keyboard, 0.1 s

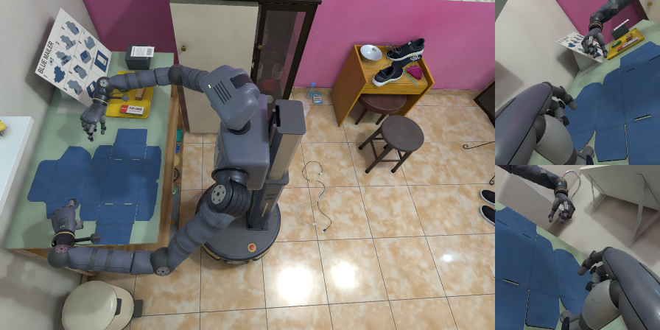R -564 1093 701, -13 87 -48, -22 -50 -84, 39, tips 16 9 121, 15 84 121, 6 43 74, -10 40 66, -21 39 60. L -550 1090 354, -15 87 46, 30 49 -82, 42, tips 15 -8 119, 15 -86 122, 6 -44 74, -10 -40 66, -22 -39 60. Base. Camera 1184, 7 88 47, 100 -8 0

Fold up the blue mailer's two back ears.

R> thumb 1 4 -1 index 1 -2 1 L> w1 x6 thumb -1 10 -5 index -1 -12 -3 middle 1 0 3 ring -1 0 2 little 0 0 2
